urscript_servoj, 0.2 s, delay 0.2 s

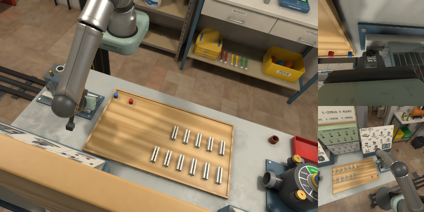R joints 73 55 -17 80 8 90 -12, 84 -464 55, -11 67 -73, -98 -17 0, 25. Torso joints 576. Base. Camera 421 -898 757, -6 59 -81, 95 28 13
servoj([1.2777, 0.9629, -0.2894, 1.3884, 0.1429, 1.5643, -0.2011])
rq_move(197)
set_torso([0.576])
set_base([0.000, 0.000, 0.0000])

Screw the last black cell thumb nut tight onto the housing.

servoj([1.2799, 0.9636, -0.2896, 1.3872, 0.1463, 1.5666, -0.1978])
rq_move(172)
set_base([0.000, 0.000, -0.0001])
